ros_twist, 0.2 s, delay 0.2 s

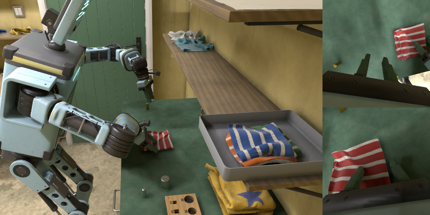R 490 -60 821, 71 4 -70, 0 -100 -5, 67. L 487 184 962, 27 -13 -95, -42 -91 0, 32. Base. Camera 410 -1120 1600, 9 88 -47, 99 -10 0

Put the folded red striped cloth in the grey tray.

right_twist: {linear: {x: 0.001, y: 0.000, z: -0.017}, angular: {x: 0.00, y: 0.00, z: 0.00}}
right_gripper: {position: 0.067}
left_twist: {linear: {x: 0.000, y: 0.000, z: 0.000}, angular: {x: 0.00, y: 0.00, z: 0.00}}
left_gripper: {position: 0.032}
cmd_vel: {linear: {x: 0.000, y: 0.000}, angular: {z: 0.00}}
